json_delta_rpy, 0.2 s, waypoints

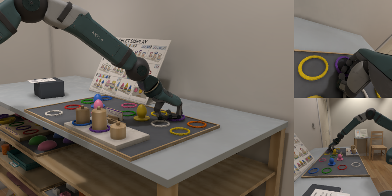R 703 282 802, 0 27 -96, 100 3 0, 0, tips 18 36 106, 19 54 107, 6 43 74. Base. Camera 551 -781 1135, 7 97 -23, 100 -7 0

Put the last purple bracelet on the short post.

{"arm": {"position": {"x": -0.9, "y": 0.3, "z": 2.8}, "thumb": {"thumb_x": 0.0, "thumb_y": 3.0, "thumb_z": -1.0}, "index": {"index_x": 0.8, "index_y": -2.2, "index_z": -1.6}, "middle": {"middle_x": 0.0, "middle_y": 0.0, "middle_z": -2.6}}}
